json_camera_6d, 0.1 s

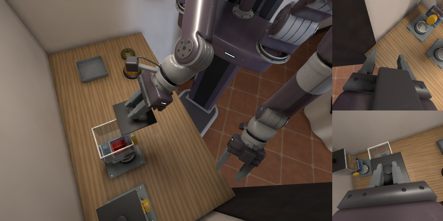R -92 -3 457, -67 51 54, -30 -85 43, 26. L 207 199 542, -36 83 42, -87 -46 16, 60. Base. Camera 757, 7 -45 -89
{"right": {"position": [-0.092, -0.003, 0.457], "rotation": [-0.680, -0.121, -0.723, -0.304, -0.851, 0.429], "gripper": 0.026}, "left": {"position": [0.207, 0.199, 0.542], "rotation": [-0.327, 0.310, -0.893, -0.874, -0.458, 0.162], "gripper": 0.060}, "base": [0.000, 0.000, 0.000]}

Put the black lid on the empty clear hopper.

{"right": {"position": [-0.118, 0.031, 0.456], "rotation": [-0.680, -0.108, -0.725, -0.334, -0.835, 0.438], "gripper": 0.018}, "left": {"position": [0.207, 0.199, 0.542], "rotation": [-0.327, 0.310, -0.893, -0.874, -0.458, 0.162], "gripper": 0.060}, "base": [0.000, 0.000, 0.000]}
